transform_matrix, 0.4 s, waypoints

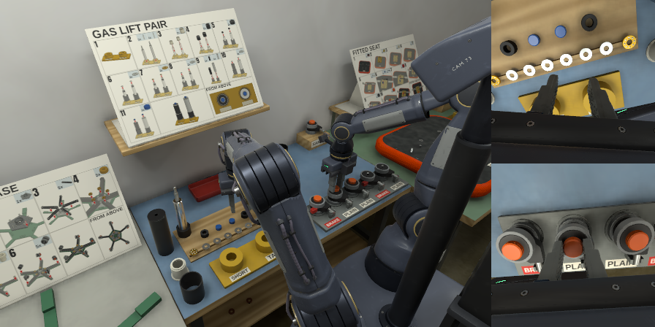R 327 -197 837, 0 0 -100, -12 -99 0, 25. L 430 127 873, 0 0 -100, -48 -88 0, 38. Base. Camera -136 539 1507, 65 -51 -56, -63 -77 -4
right matrix: 0.992 -0.123 0.001 0.327 -0.123 -0.992 -0.004 -0.197 0.002 0.004 -1.000 0.837; gripper: 0.025
left matrix: 0.879 -0.477 0.002 0.430 -0.477 -0.879 0.002 0.127 0.001 -0.003 -1.000 0.873; gripper: 0.038
base: 0.000 0.000 0.000

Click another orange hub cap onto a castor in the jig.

right matrix: 0.992 -0.122 0.002 0.327 -0.122 -0.992 -0.002 -0.197 0.003 0.002 -1.000 0.833; gripper: 0.016
left matrix: 0.879 -0.477 0.001 0.430 -0.477 -0.879 0.002 0.127 0.000 -0.002 -1.000 0.873
